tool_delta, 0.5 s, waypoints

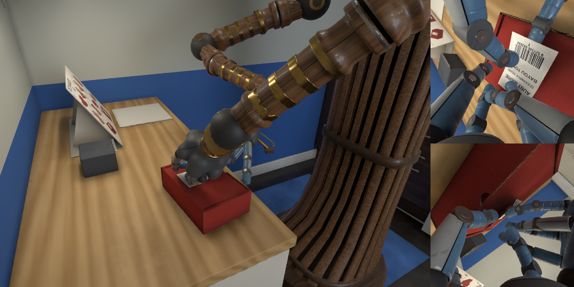R -7 411 676, -67 59 -45, -49 -81 -32, 25, tips 0 -23 180, 146 0 157, 0 22 179, -146 0 157. L -68 413 642, -35 70 62, 94 25 25, 0, tips 0 -27 160, 32 -5 189, -1 -35 190, -22 -1 186. Base. Camera 1382, 1 46 89, 100 -1 0

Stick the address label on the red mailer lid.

R488477470498502498497t500503499i500500500m500500499r500500500 L496502503499500500500t500500499i500500500m500502500r454505506 B500500500
